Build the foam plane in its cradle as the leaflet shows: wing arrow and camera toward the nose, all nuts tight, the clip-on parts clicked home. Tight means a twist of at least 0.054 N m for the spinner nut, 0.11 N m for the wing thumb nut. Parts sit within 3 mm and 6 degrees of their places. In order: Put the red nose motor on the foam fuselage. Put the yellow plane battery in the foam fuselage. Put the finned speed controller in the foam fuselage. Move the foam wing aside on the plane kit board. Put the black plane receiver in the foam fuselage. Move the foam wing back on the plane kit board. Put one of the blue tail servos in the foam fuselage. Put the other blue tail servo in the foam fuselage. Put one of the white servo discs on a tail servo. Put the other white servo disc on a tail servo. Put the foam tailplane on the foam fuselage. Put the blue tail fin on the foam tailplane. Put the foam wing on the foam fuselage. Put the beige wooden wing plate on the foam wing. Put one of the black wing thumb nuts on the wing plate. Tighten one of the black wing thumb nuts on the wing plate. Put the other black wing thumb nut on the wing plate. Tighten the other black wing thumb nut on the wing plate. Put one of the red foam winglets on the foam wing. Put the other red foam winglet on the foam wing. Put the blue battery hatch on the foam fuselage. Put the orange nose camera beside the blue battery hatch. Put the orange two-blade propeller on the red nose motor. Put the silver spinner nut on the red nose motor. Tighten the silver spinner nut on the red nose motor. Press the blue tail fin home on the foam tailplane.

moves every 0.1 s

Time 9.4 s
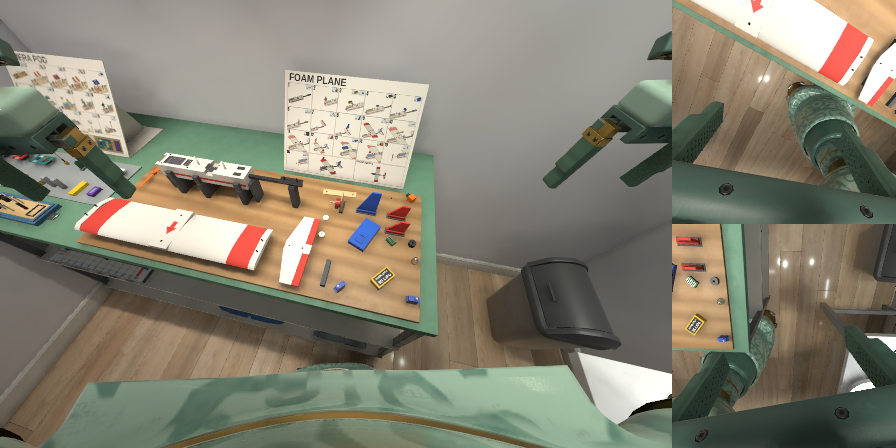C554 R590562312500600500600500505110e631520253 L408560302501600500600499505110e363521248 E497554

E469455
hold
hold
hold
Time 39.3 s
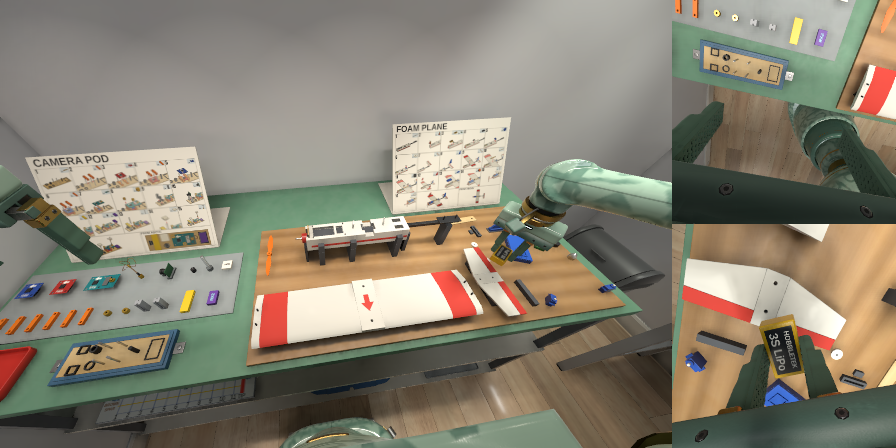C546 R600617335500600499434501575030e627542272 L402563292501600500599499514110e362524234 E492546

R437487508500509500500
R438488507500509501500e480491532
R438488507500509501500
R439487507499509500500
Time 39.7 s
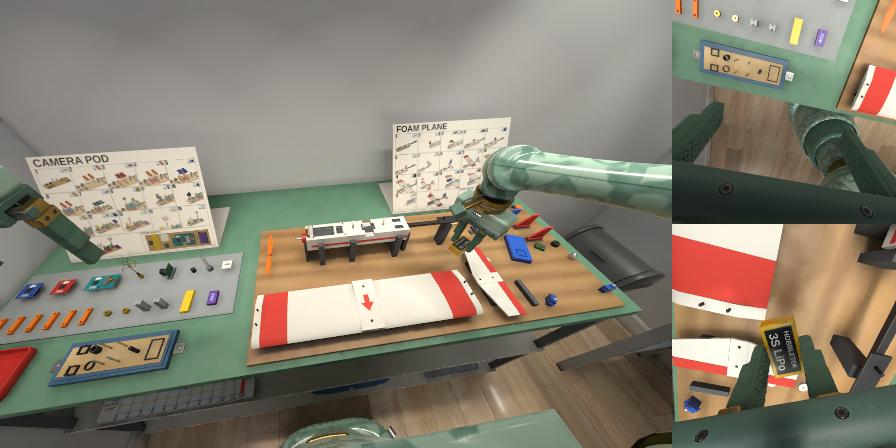C546 R574612339500600499444501583030e619539286 L402563292501600500599499514110e362524234 E492546

R439487507499509500500
R438487508500510501500
R438487508500510501500e459488533
R439488507500509501500e457488530
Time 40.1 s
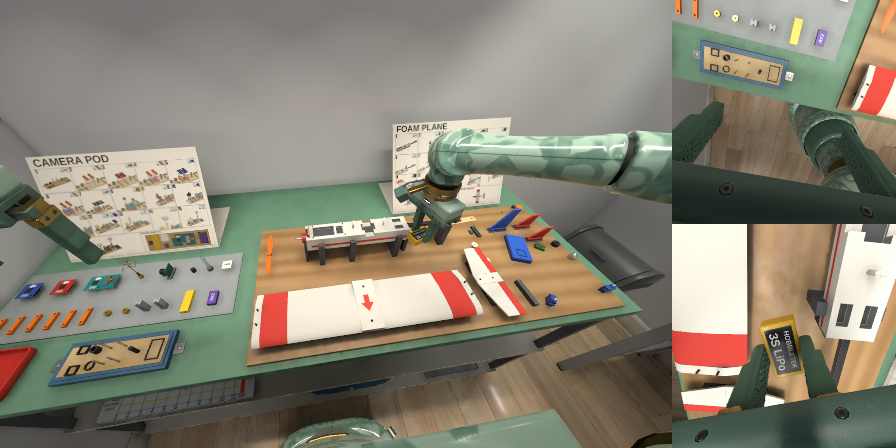C546 R547607343500600498457502590030e603535301 L402563292501600500599499514110e362524234 E492546

R439488507500509500500e454489527
R439488507500509500500e452489523
R439489508500509500500e448490520
R439491508500509501500
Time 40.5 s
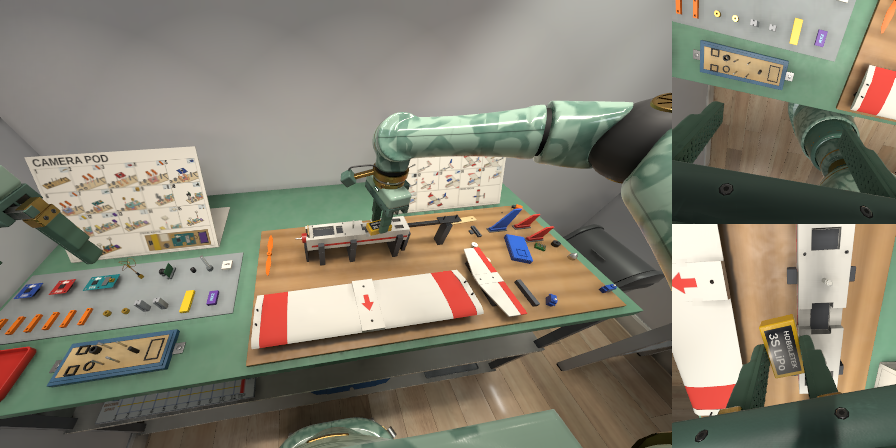C546 R521602346501600498469502595030e582530311 L402562292501600500599499514110e362524233 E492546

R439497508501509501500
R441503508501508501500
R449508506501507500500
R459510505500506500500
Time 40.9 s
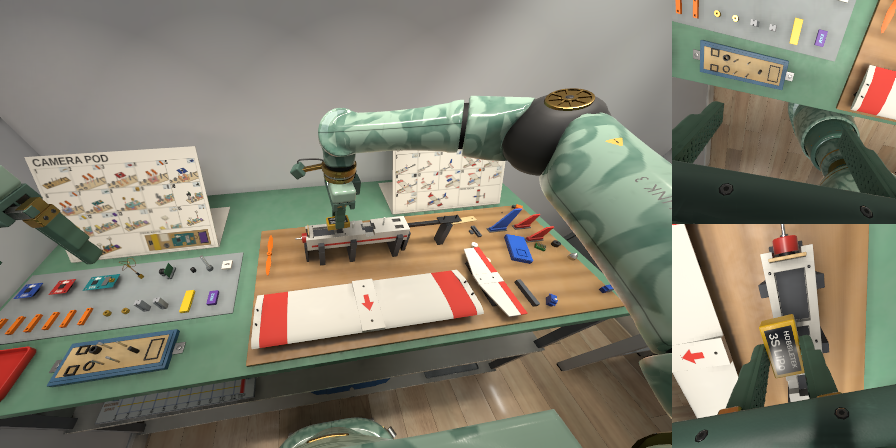C546 R497602349501600498481502598030e558531316 L402562292501600500599499514110e362524233 E492546

R472510504501505501500
R484508503
R494504501
R499501500500500500500
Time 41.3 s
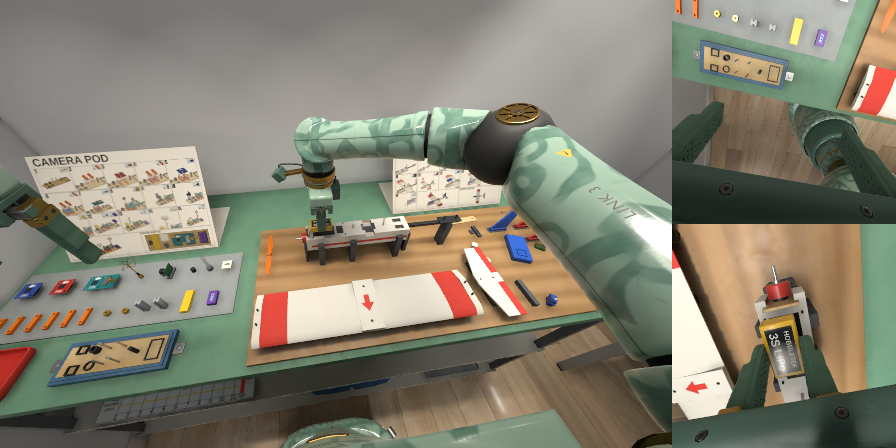C546 R488606350500600499486501599030e550534316 L402562292501600500599499514110e362524233 E492546

hold
R501500500
hold
hold
R501499500
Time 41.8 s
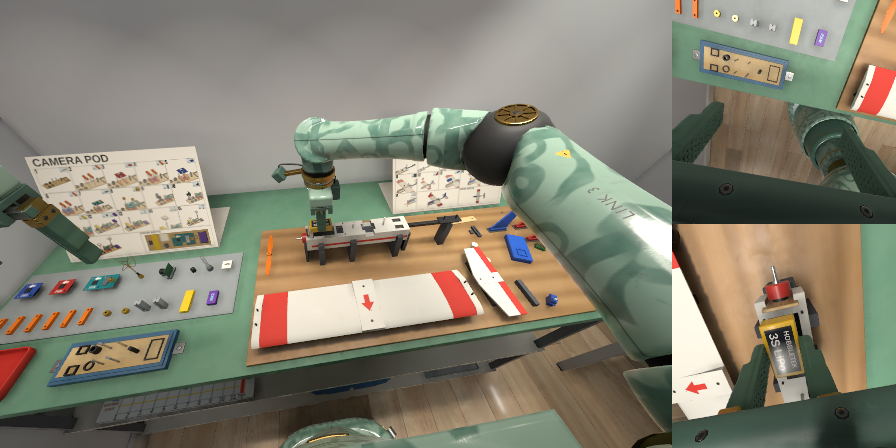C546 R488606350500600498486502599030e549535316 L402562292501600500599499514110e362524233 E492546

R501499501
hold
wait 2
R501500500
R502502501
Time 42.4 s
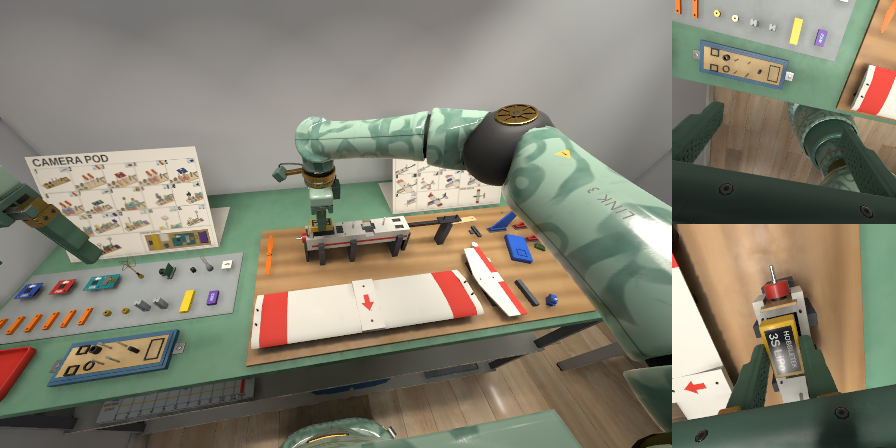C546 R489606351500600498486502599030e549535316 L402562292501600500599499514110e362524233 E492546

R504504502501500500500
R504506502502501500500
R503507501
R502507500
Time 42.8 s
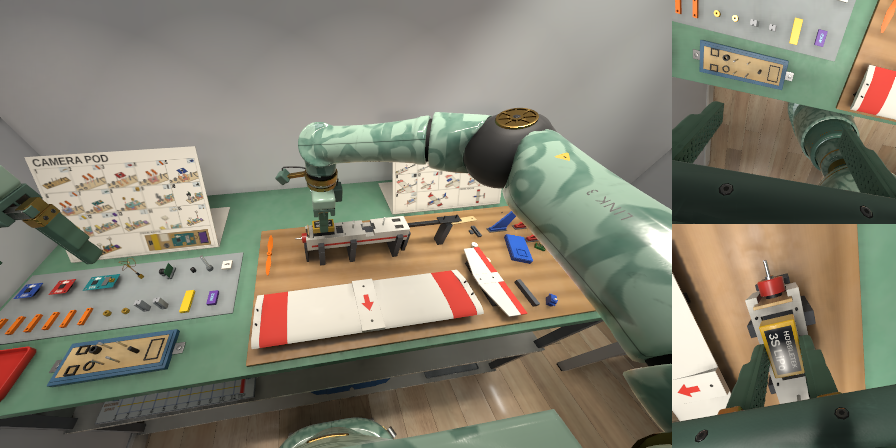C546 R490608352500600500487500599030e550536316 L402562292501600500599499514110e362524233 E492546

R501508500
R500508500
R500508500
R501507500
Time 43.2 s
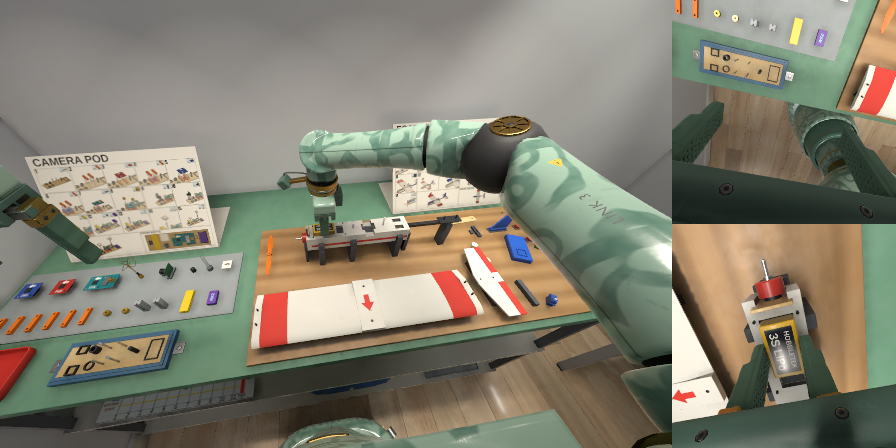C546 R490612352500600500486500599030e550538316 L402562292501600500599499514110e362524233 E492546

R501504500e498499500
hold
hold
hold
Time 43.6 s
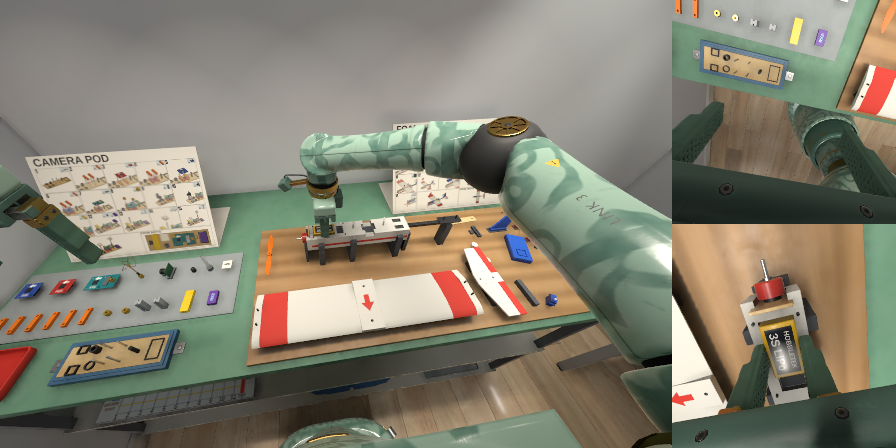C546 R490613352500600500486500599030e550538316 L402562292501600500599499514110e362524234 E492546

R501500499500500500510
hold
R500500500
hold
